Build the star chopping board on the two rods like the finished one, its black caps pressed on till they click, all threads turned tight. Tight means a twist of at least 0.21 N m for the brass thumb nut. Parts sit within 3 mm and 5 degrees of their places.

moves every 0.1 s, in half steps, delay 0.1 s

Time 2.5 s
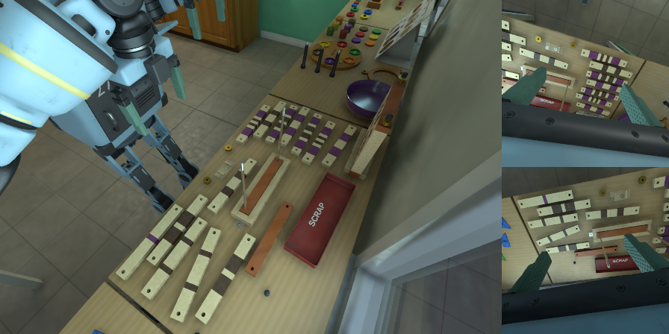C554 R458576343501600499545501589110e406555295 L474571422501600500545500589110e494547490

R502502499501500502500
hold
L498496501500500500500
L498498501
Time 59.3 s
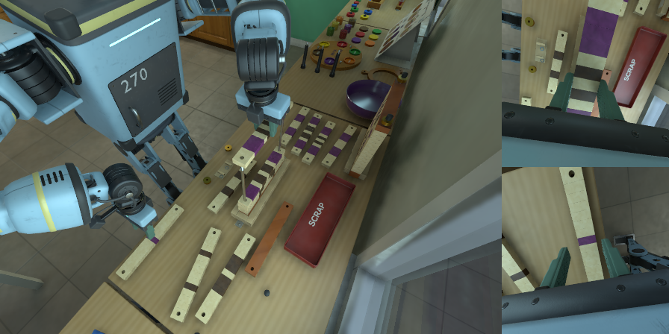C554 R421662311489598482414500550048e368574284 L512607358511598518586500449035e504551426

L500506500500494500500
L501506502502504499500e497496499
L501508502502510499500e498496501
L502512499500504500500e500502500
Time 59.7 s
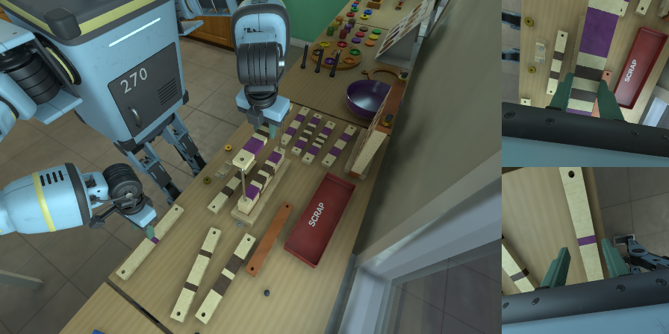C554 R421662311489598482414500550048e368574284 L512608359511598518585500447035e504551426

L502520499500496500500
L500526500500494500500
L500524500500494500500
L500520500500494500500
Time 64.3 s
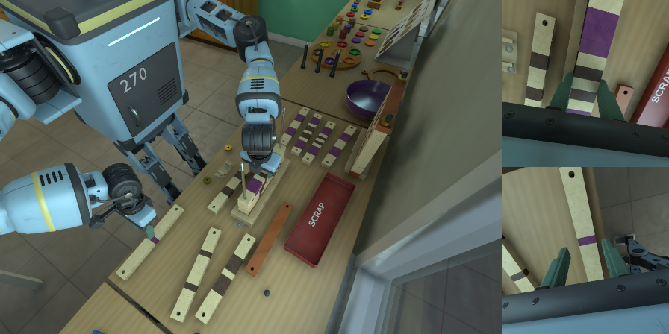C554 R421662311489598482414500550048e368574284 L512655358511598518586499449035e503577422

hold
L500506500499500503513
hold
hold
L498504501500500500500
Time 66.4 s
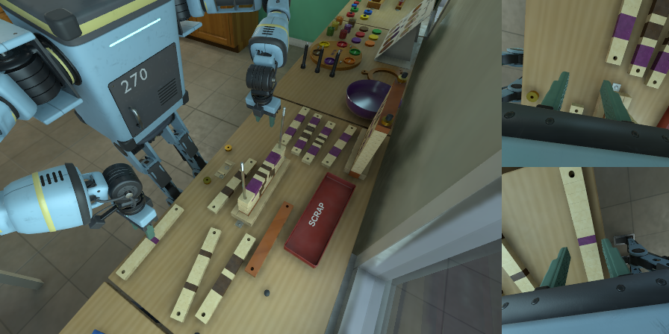C554 R421662311489598482414500550048e368574284 L518652417511598518586499449048e523566478

L582530555e496512552
L582530555e495512546
L580528555e494512540
L578526551e495512532
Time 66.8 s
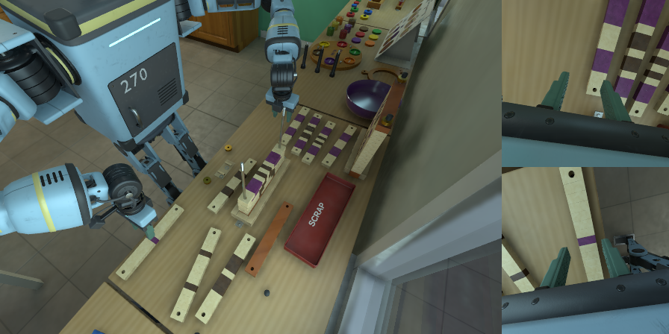C554 R421662311489598482414500550048e368574284 L536658429511598518586500449048e522568488

L565522544499500498500e497512524
L546516530e497508515
L526508515
L509502504
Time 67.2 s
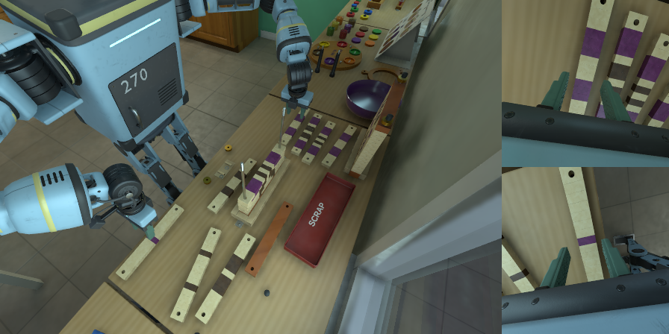C554 R421661311489598481414500550048e368574284 L549662438511598518586499449048e521570492

hold
hold
hold
hold
L500518500
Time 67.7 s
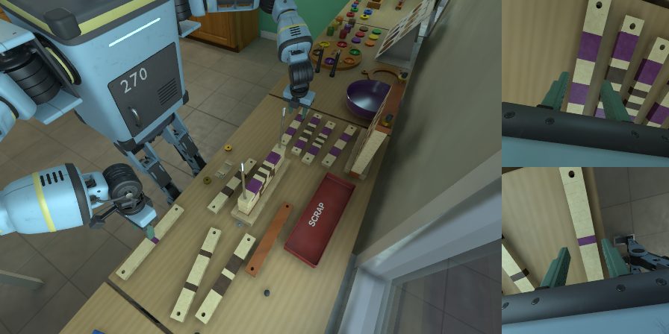C554 R421662311489598482414500550048e368574284 L549662438512598518586499449048e521570492

L501538502
L501556502
L501560502
L500548500
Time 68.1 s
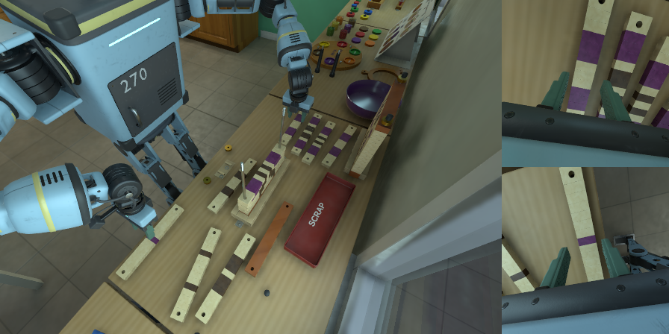C554 R421662311489598482414500550048e368574284 L549672438512598518586499449048e521576489

L500534500
L500526500
L500520500
L499512498
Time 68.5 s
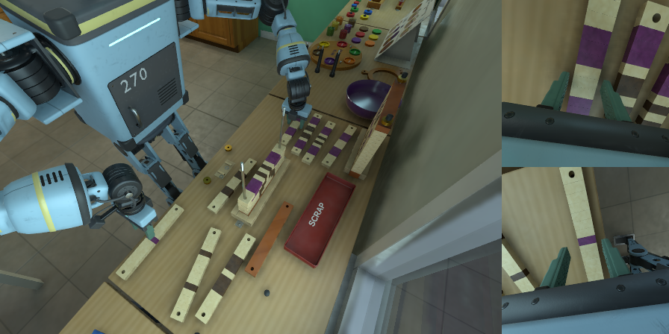C554 R421662311489598482414500550048e368574284 L549679438512598518586499449048e521580487

Le502496492
hold
hold
L501500502500500500460
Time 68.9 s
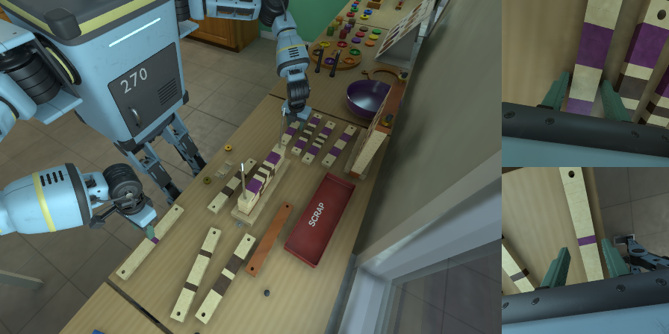C554 R421662311489598482414500550048e368574284 L549680438512598518586499449048e521579486

L501500502500500500460
L500500500500500500460
L500500500
L500496500
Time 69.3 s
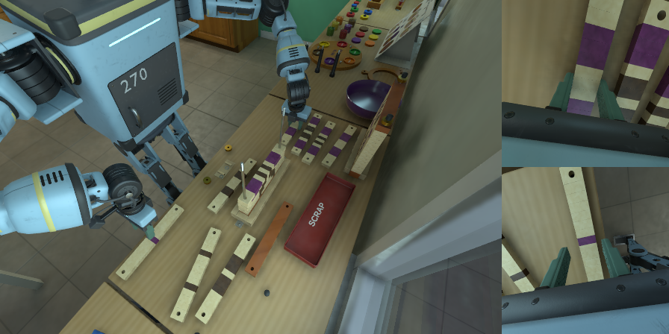C554 R421662311489598482414500550048e368574284 L549680438512598518586499449035e521579486

L500476500
L499448498
L493422492
L483404486
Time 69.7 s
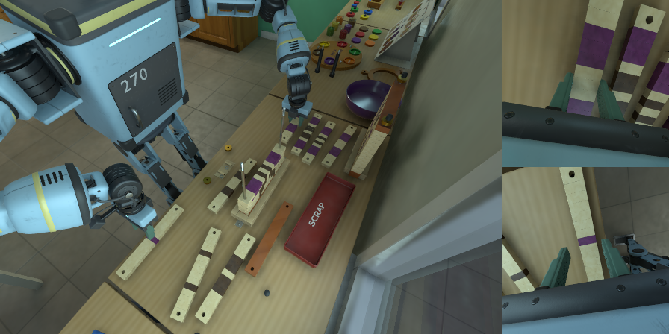C554 R421662311489598482414500550048e368574284 L549670438512598517586499449035e521574490

L473400476501500502500e500448509
L467406468e501450497
L461408462e500454491
L461408462e499456489
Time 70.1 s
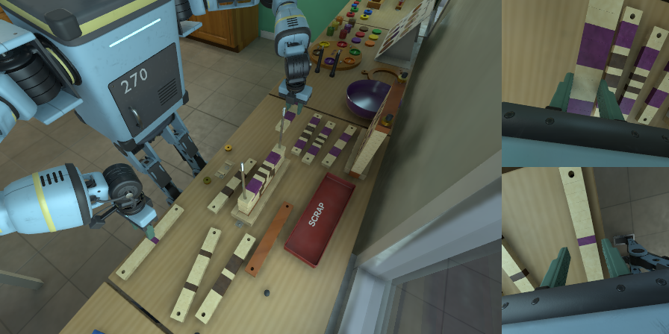C554 R421662311489598482414500550048e368574284 L542648431512598518586499449035e521563491

L459408463e497458486
L459410463e497458481
L460408460e497454477
L460412460e496458472
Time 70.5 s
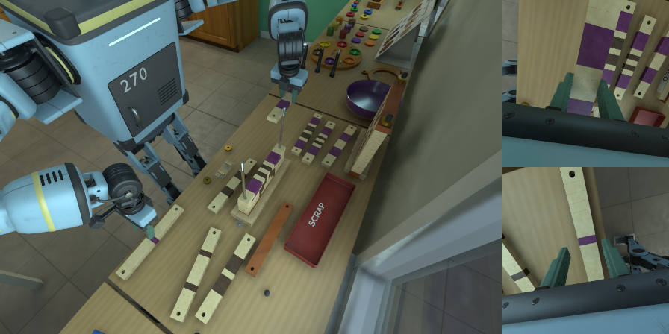C554 R421662311489598482414500550048e368574284 L533628423511598518586499449035e520554487

L464410454e494458464
L466414446e493456454
L468428433501502502500e493462438
L475438420e491470425
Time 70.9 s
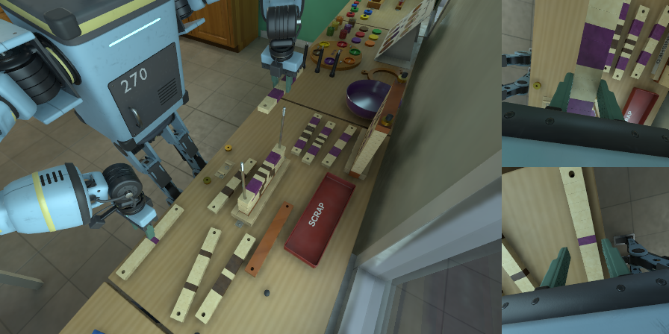C554 R421662311489598482414499550048e368574284 L526610411511598518586500449035e519545477

L483450409500500500500e487476414
L488466402e484486404
L495484398e482498400
L502490394e476506397
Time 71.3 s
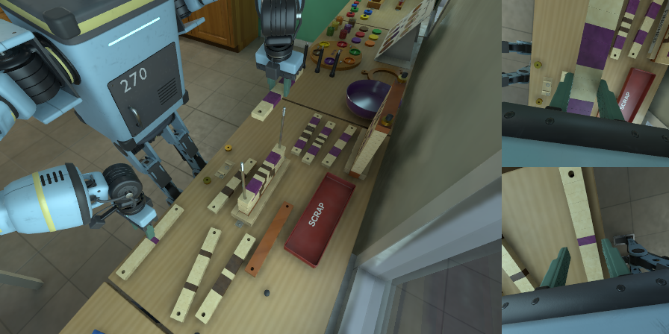C554 R421662311489598482414500550048e368574284 L523602389511598518586500449035e515541456

L505498395e471514395
L504500402e465516403
L503504426498500501500e471518425
L504502452e479512452
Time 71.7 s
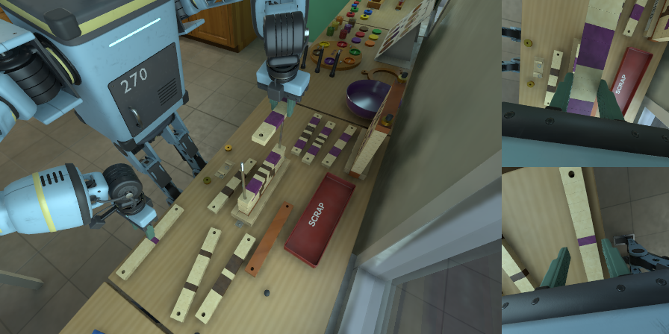C554 R421662311489598482414500550048e368574284 L523602369510598518586501449035e509545436

L505500479
L503502496
hold
hold
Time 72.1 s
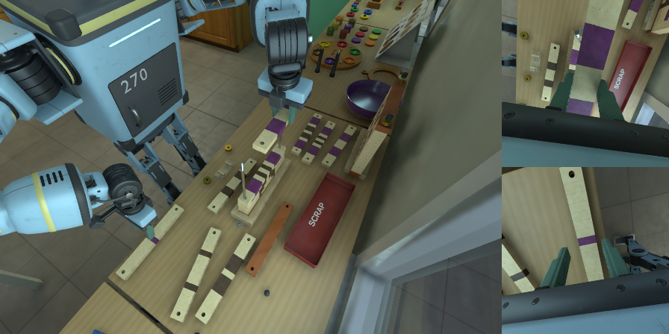C554 R421661311489598482414500550048e368574284 L524602366510598518586500449035e507546433

L465506478
L434510458500498500500
L434508458
L457506471
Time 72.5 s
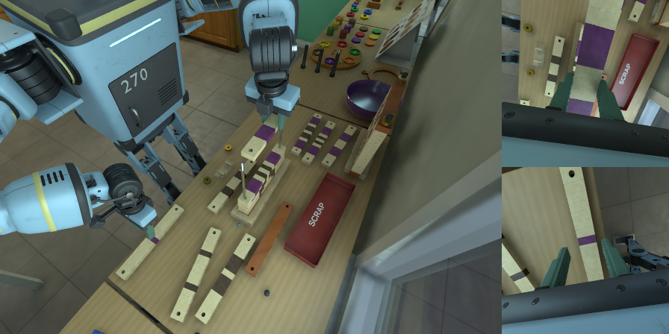C554 R421662311489598482414500550048e368574284 L514604360511598518586500450035e504547427

L483508489
L500512500
L504512503e500500500
L501512502
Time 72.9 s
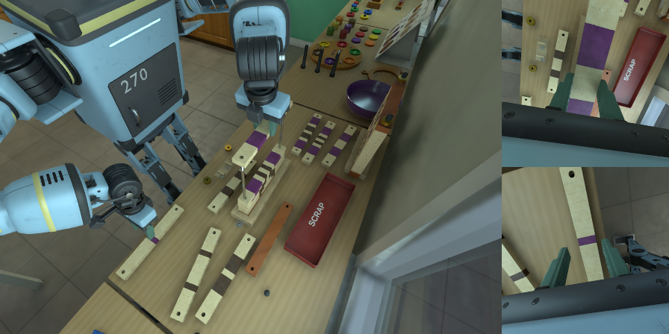C554 R421662311489598482414500550048e368574284 L512606358510598518586500450035e503548426

L500508500500496500500
L500508500
L500506500502504499500
L500508500500510500500
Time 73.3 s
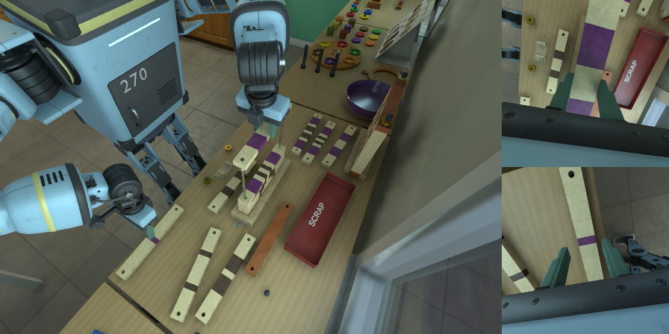C554 R421662311489598482414500550048e368574284 L512608358510598518586500450035e503548425

L500512500500504500500
L500518500500496500500
L500526500500492500500
L500526500500492500500
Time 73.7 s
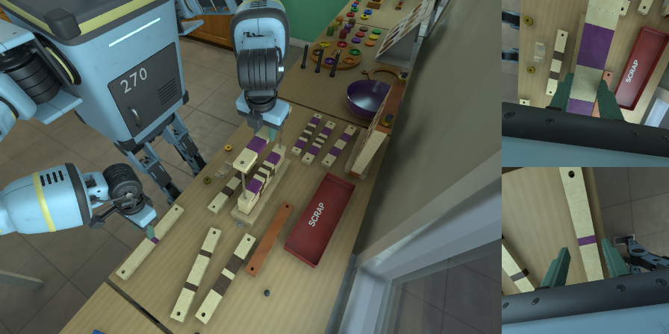C554 R421662311489598482414500550048e368574284 L511612358510598518587500450035e503551425

L500518500
L502512499
L502506499500504500500
L500504500498510501500
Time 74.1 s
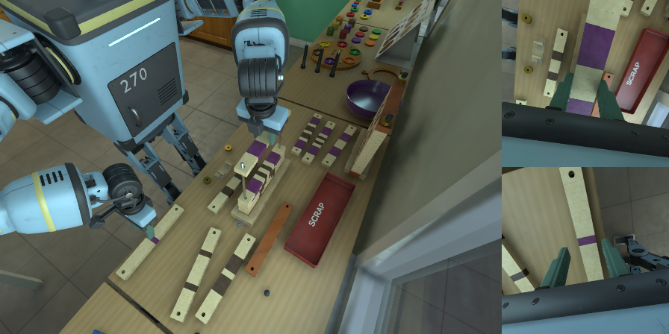C554 R421662311489598482414500550048e368574284 L512615358510598519587500450035e503552425

L500502500
L500502500
L500506500500500500500
L500508500500498500500
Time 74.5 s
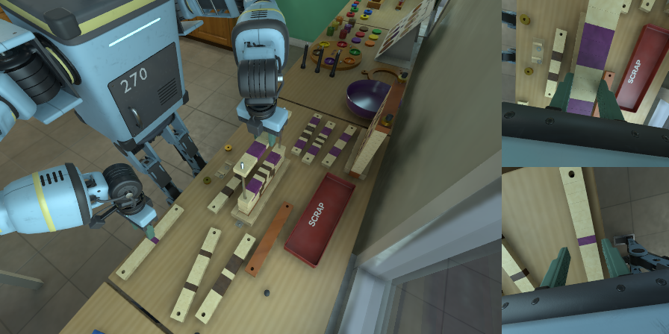C554 R421662311489598482414500550048e368574284 L511616358510598518586500448035e504553425

L502506499
L500502500500498500500
hold
hold
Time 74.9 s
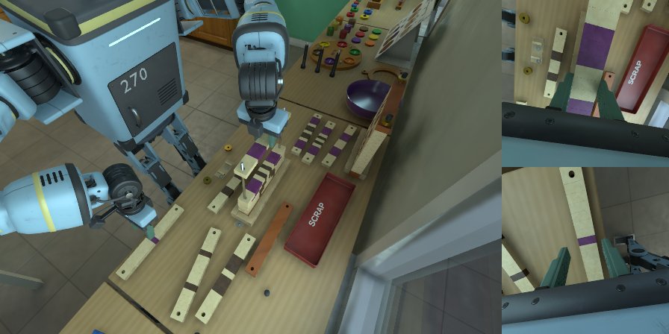C554 R421662311489598482414500550048e368574284 L511616358510598518586500450035e504553425

R500518500 L500518500e499502498
R500540500 L502540499
R500554500 L502566499
R500558500 L502584499
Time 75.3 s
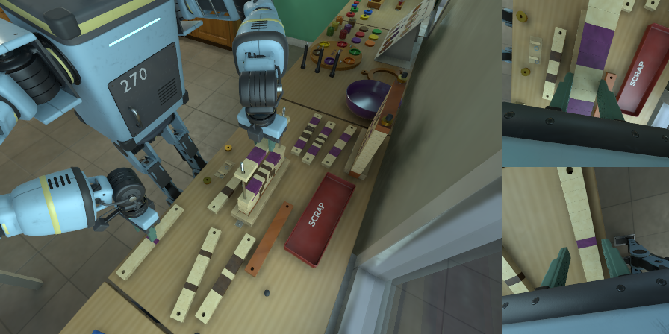C554 R421669311489598482414500550048e371577284 L512625358510598518586500449035e504557425

R498550501 L500594500
R498536501 L500594500499500498500e497546490
R500524500 L500580500
R500518500 L500568500
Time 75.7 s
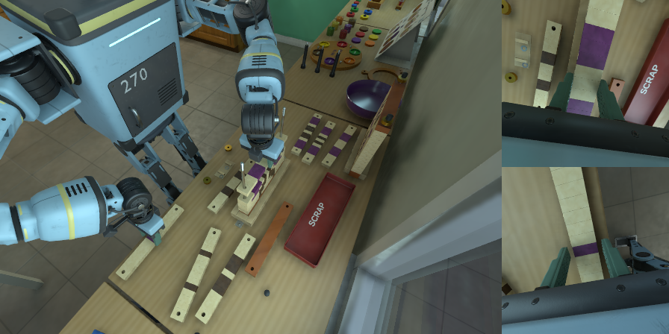C554 R421678311489598482414500550048e374581284 L512644358511598518586500450035e504568422

R500512500 L502548499
L502526499
L500510500
hold
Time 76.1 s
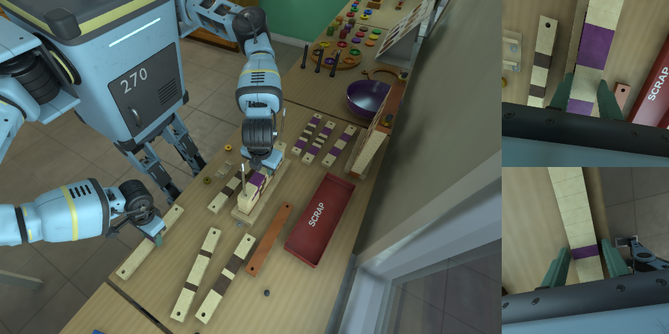C554 R421679312489598482414500550048e375582284 L512651358511598518586500449035e503572421

hold
hold
R502500499500500500460 L500506500499498503513
R502500499500500500460
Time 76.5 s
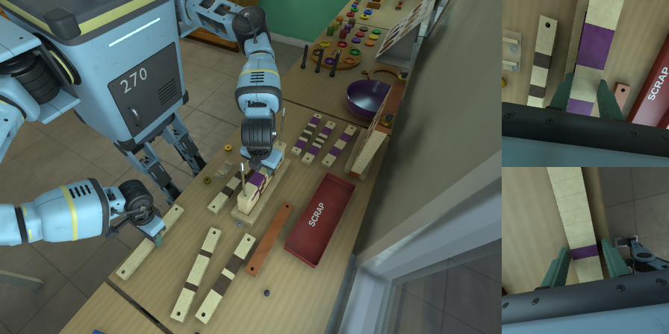C554 R421679312489598482414500550046e375582284 L511651359511598518586500450043e503572421

R502498499500500500460
R500498500500500500490
R500486500500500500490 L500486500
R500466500500500500490 L500466500
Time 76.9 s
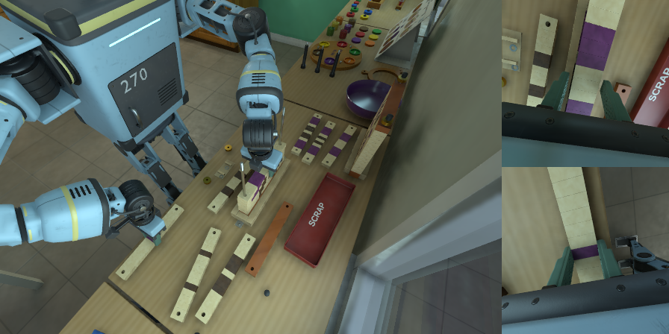C554 R421678311489598482414499550035e374581284 L512651358510598518587500450048e503572422

R508442502 L503440501
R516420509e492466498 L508418502e505448509
R535412515500500500500e514462497 L530420504500502500500e506450511
R555418522 L565442510
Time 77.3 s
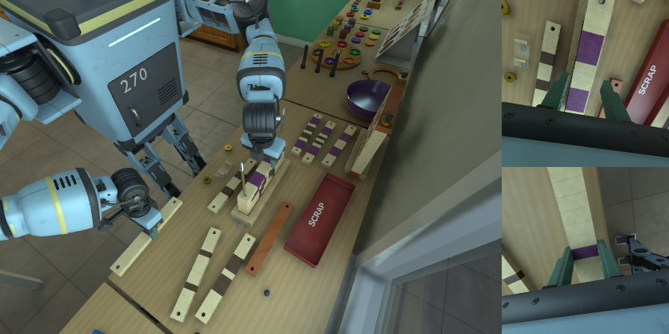C554 R425662313490598482414500550035e373574284 L515635359511598517586499449048e505562424

R567430527 L587474519501502502500
R574428528 L597486525500504500500
R572430527502500499500 L592494539
R570430528 L584496554499504498500
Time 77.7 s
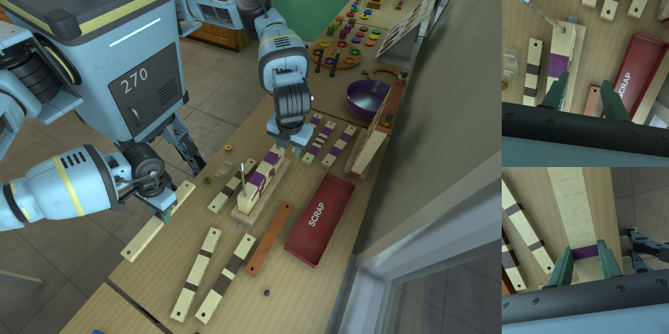C554 R440646319489598482414500550035e387569284 L534631365510598518585500448048e508563428

R570430528e568462516 L575496566499506498500e531488554
R570430528 L564496577e534482566
R572430527 L557494585500504500500e537484576
R570432528 L550496589500504500500e532488580
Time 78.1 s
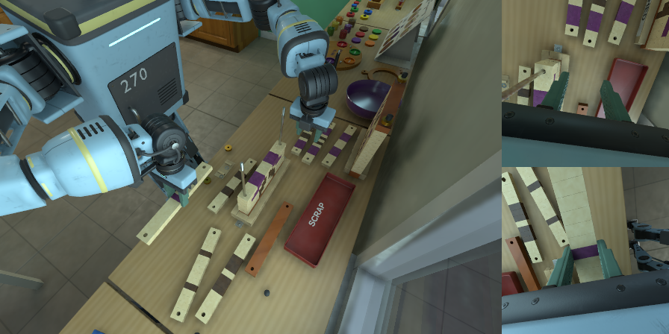C554 R456631325489598482414500551035e401561288 L549630381511598517583500445048e515561442

R572430527 L548494588500504500500e527488579
R569428526 L548494588500504500500e520490575
R569432526 L549500590500504500500e518496575
R572430527 L550492589500504500500e512492573
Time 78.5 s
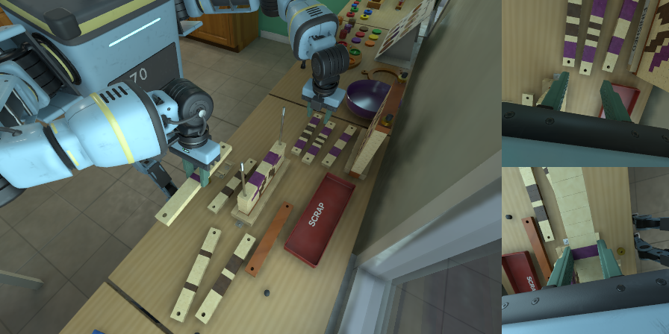C554 R471615331489598482414500551035e414553295 L560629401512598517582500442048e520558459

R572434527 L548496588500504500500e509496568
R574438528 L546498584500504500500e507498562
R582446530 L540494569500504500500
R586462533 L526496547
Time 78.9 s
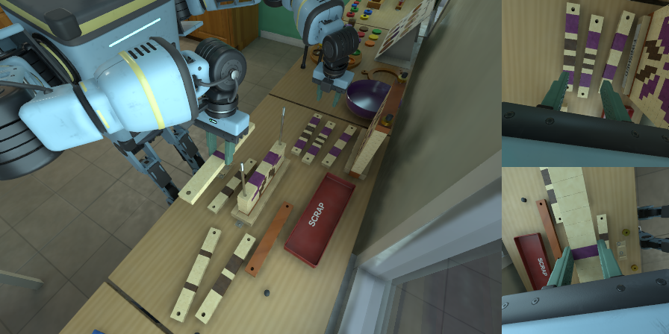C554 R488602338489598482414500551035e428547306 L570628419512598516580500440048e522558473

R589480534 L514498526502502499500
R589500534 L506500511
R576510527
R552512517e533508548
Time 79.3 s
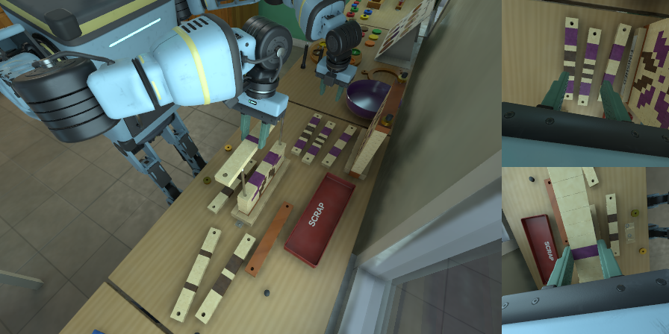C554 R506600345489598482414499551035e442549322 L572628422513598517579500439048e522558475

R530510509e518502529
hold
L499500498
hold
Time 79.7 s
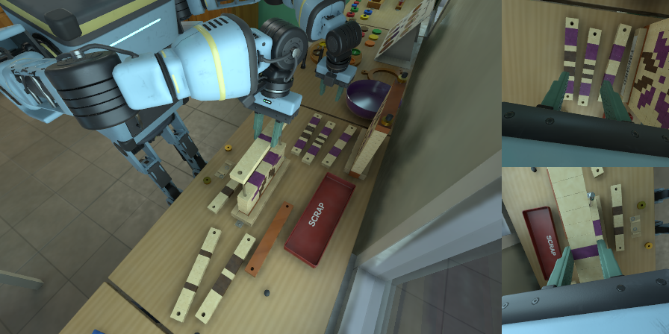C554 R510601346489598482414500551035e444549326 L572628422513598517579500439048e522558475

hold
R499506537
R499510569
R500508568
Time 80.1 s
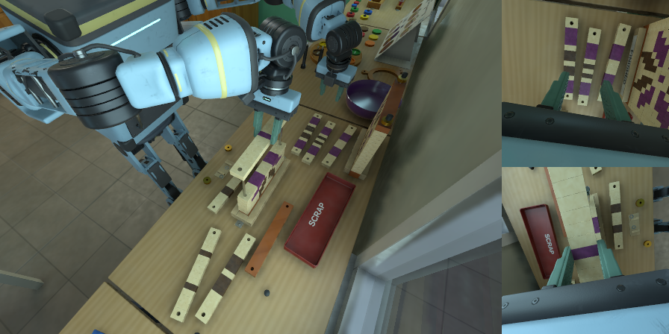C554 R510603353490598481414500551035e446550329 L572628422513598517579500439048e522558475

R500504546
R500508521
R500512500503500501500
R500514496
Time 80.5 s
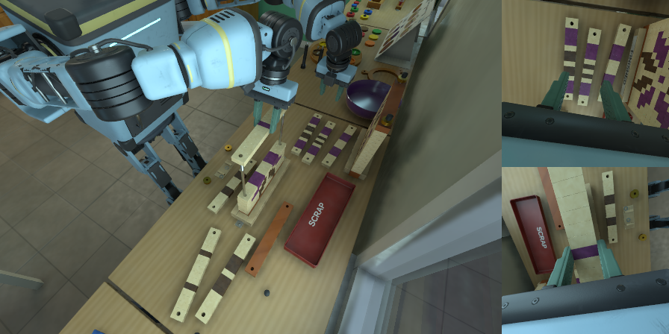C554 R510604359489598482414500551035e448551331 L572628422513598517579500439048e522558475

R499514498500498500500
R500510500500496500500
R500506500500496500500
R499504498500504500500
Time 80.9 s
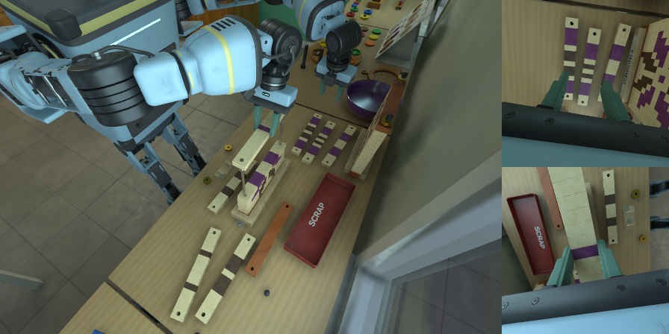C554 R510607359490598482413500549035e448552330 L572628422513598517579500439048e522558475

R499508498498510501500
R502514499498506501500
R500520500500496500500e500504500
R498524501500494500500e499506498
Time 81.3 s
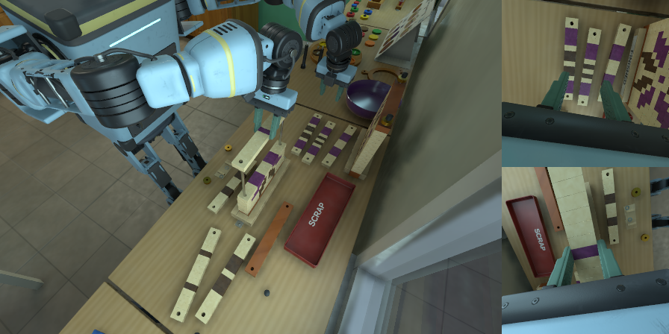C554 R510610359489598482414500551035e448554331 L572628422513598517579500439048e522558475

R500524500500494500500e501508497
R500522500500494500500
R500512500
R500504500500504500500
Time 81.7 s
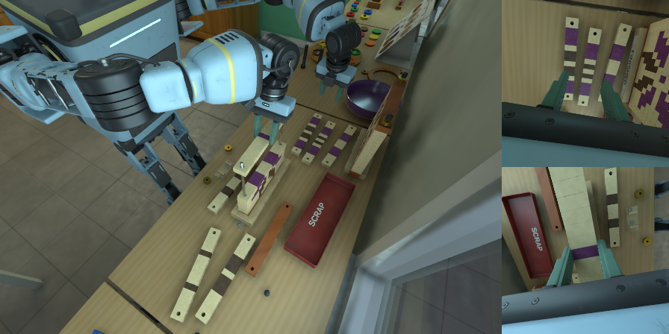C554 R510613359490598481413500549035e448555330 L572628422513598517579500439048e522558475

R500506500500510500500
R500506500500510500500
R500508500
R500512500501500502500
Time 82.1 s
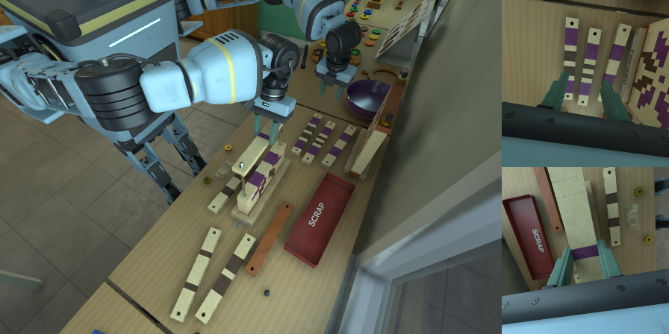C554 R510613359489598482414500552035e448555331 L572628422513598517579500439048e522558475

R500516500501498502500
hold
R500518500
hold
hold
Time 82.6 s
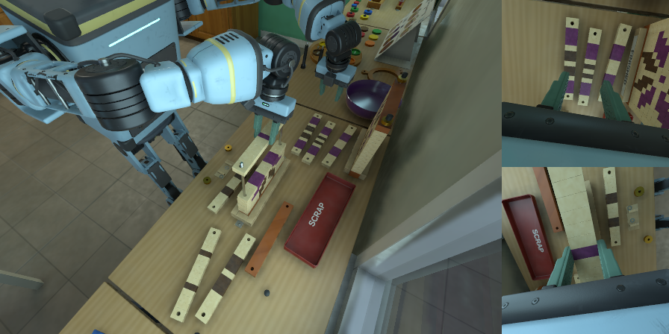C554 R510613359489598482414500551035e448555331 L571628422513598517579500439048e522558475

R500504500
R497494499
R499492498
R499492498499498498500
R497498499499496498500
